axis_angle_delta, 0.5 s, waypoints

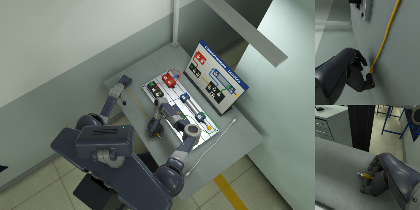R 307 10 9, -19 -47 -86, -93 37 0, 13, tips 17 27 107, 18 66 107, 6 44 74, -10 40 66, -22 39 60. L 509 446 15, 28 66 -69, -92 40 0, 13, tips 18 -27 107, 17 -66 108, 6 -44 74, -10 -40 66, -21 -39 59. Base. Camera 40 -230 1382, 30 24 -92, 54 -84 -4

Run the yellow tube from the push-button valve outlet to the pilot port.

right position: -0.1 0.0 -1.4; rotation: 0.73 -0.59 0.34 0.1; gripper: 1.0; thumb: 0.0 0.2 0.0; index: 0.0 -0.1 0.0; middle: -0.1 0.0 0.0; ring: 0.0 0.1 0.0; little: 0.0 0.0 0.0
left position: -0.1 0.0 -1.3; rotation: 0.60 -0.34 -0.72 0.1; gripper: 0.9; thumb: 0.0 -0.4 -0.1; index: 0.0 0.3 -0.1; middle: -0.1 0.0 -0.1; ring: 0.0 0.0 -0.1; little: 0.0 0.0 0.0
base: 0.0 0.0 0.0
